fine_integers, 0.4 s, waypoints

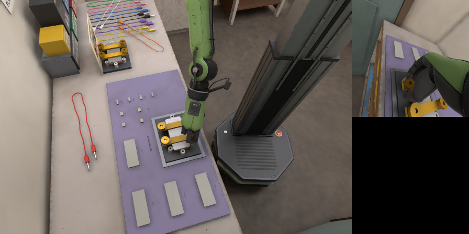R 273 -459 69, 4 -2 -100, 97 -24 4, 31, tips 15 24 124, 24 70 125, 6 69 125, -10 41 66. Base. Camera 601 -513 728, -51 -1 -86, -3 100 1
27254,-45948,6903,24411,19103,280,3123,1474,2352,12407,2377,7006,12514,643,6943,12517,-957,4069,6563,0,0,0

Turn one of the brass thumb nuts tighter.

27263,-45948,6902,24408,19101,286,1946,1484,2959,12410,2378,6249,12517,543,6551,12532,-958,4069,6553,-3,0,0
